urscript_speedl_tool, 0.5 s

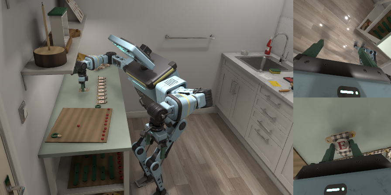R -500 913 1853, 0 100 1, -9 -1 100, 47. L 66 764 920, 0 100 0, -55 0 84, 110. Base. Camera 977, 2 47 88, 100 -4 0

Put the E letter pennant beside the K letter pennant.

speedl(in_tool([-0.071, 0.269, 0.002, 0.00, 0.00, -0.05]), a=5) # right
rq_move(170) # right
speedl(in_tool([0.000, 0.000, 0.000, 0.00, 0.00, 0.00]), a=5) # left
rq_move(0) # left
set_base([0.000, 0.000, 0.000])
